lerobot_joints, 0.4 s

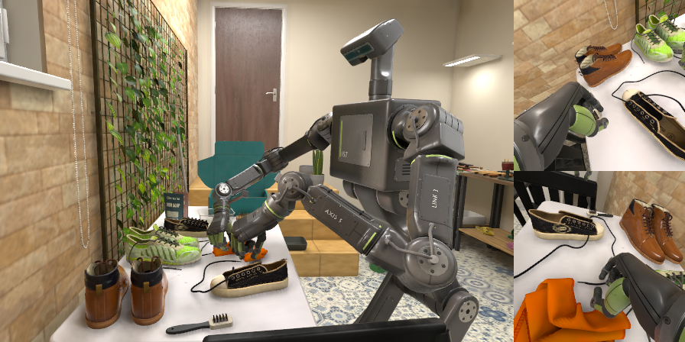R joints 39 56 -64 83 109 -50 -45, 418 -246 37, -27 21 -94, 60 80 0, 7, tips 18 31 106, 18 63 108, 6 43 74, -10 40 66, -21 39 59. L joints 23 27 -34 119 29 -81 39, 441 79 153, -6 -25 -97, -98 21 1, 6, tips 15 -32 124, 16 -61 126, 6 -44 75, -10 -40 66, -21 -39 60. Torso joints 452. Base. Camera 643 811 467, -29 -95 -13, -96 29 2
{"right_j1.pos": 38.7, "right_j2.pos": 56.5, "right_j3.pos": -63.7, "right_j4.pos": 83.0, "right_j5.pos": 108.8, "right_j6.pos": -50.1, "right_j7.pos": -44.7, "right_grip.pos": 8, "right_thumb_x.pos": 17.7, "right_thumb_y.pos": 30.9, "right_thumb_z.pos": 106.1, "right_index_x.pos": 18.0, "right_index_y.pos": 63.2, "right_index_z.pos": 107.6, "right_middle_x.pos": 6.4, "right_middle_y.pos": 43.4, "right_middle_z.pos": 74.4, "right_ring_x.pos": -10.1, "right_ring_y.pos": 40.3, "right_ring_z.pos": 66.4, "right_little_x.pos": -21.2, "right_little_y.pos": 39.3, "right_little_z.pos": 59.2, "left_j1.pos": 23.2, "left_j2.pos": 27.3, "left_j3.pos": -34.2, "left_j4.pos": 119.3, "left_j5.pos": 29.1, "left_j6.pos": -80.9, "left_j7.pos": 39.5, "left_grip.pos": 6, "left_thumb_x.pos": 15.1, "left_thumb_y.pos": -31.6, "left_thumb_z.pos": 124.4, "left_index_x.pos": 15.5, "left_index_y.pos": -61.0, "left_index_z.pos": 125.6, "left_middle_x.pos": 6.2, "left_middle_y.pos": -43.6, "left_middle_z.pos": 74.7, "left_ring_x.pos": -10.1, "left_ring_y.pos": -39.9, "left_ring_z.pos": 66.4, "left_little_x.pos": -21.3, "left_little_y.pos": -38.9, "left_little_z.pos": 59.8, "t1.pos": 452.1, "forward.pos": 0.0, "left.pos": 0.0, "turn_left.pos": 0.0}

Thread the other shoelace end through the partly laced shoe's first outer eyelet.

{"right_j1.pos": 46.8, "right_j2.pos": 44.9, "right_j3.pos": -64.3, "right_j4.pos": 66.7, "right_j5.pos": 108.9, "right_j6.pos": -71.3, "right_j7.pos": -65.0, "right_grip.pos": 8, "right_thumb_x.pos": 17.9, "right_thumb_y.pos": 31.0, "right_thumb_z.pos": 106.2, "right_index_x.pos": 17.7, "right_index_y.pos": 63.6, "right_index_z.pos": 107.2, "right_middle_x.pos": 6.4, "right_middle_y.pos": 43.5, "right_middle_z.pos": 74.6, "right_ring_x.pos": -10.2, "right_ring_y.pos": 40.1, "right_ring_z.pos": 66.0, "right_little_x.pos": -21.6, "right_little_y.pos": 39.3, "right_little_z.pos": 59.4, "left_j1.pos": 23.1, "left_j2.pos": 27.3, "left_j3.pos": -34.2, "left_j4.pos": 119.6, "left_j5.pos": 29.0, "left_j6.pos": -81.0, "left_j7.pos": 39.6, "left_grip.pos": 6, "left_thumb_x.pos": 14.9, "left_thumb_y.pos": -31.6, "left_thumb_z.pos": 124.5, "left_index_x.pos": 15.4, "left_index_y.pos": -61.2, "left_index_z.pos": 125.7, "left_middle_x.pos": 6.1, "left_middle_y.pos": -43.6, "left_middle_z.pos": 74.8, "left_ring_x.pos": -10.2, "left_ring_y.pos": -40.1, "left_ring_z.pos": 66.9, "left_little_x.pos": -20.7, "left_little_y.pos": -39.0, "left_little_z.pos": 60.2, "t1.pos": 452.2, "forward.pos": -0.2, "left.pos": -0.1, "turn_left.pos": 0.0}
